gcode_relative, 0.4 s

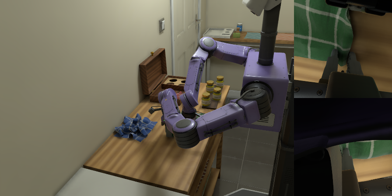R 361 107 814, 1 -7 -100, -6 -100 7, 2. L 460 110 813, -1 -5 -100, 6 100 -5, 22. Base. Camera 77 1286 1642, 35 -82 -45, -93 -36 -7

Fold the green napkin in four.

T1 G91 G1 X0.0 Y0.0 Z0.0 A0.0 B0.0 C0.0 S3.5
T2 G91 G1 X-0.4 Y-3.5 Z-0.5 A-0.4 B0.1 C0.0 S14.5
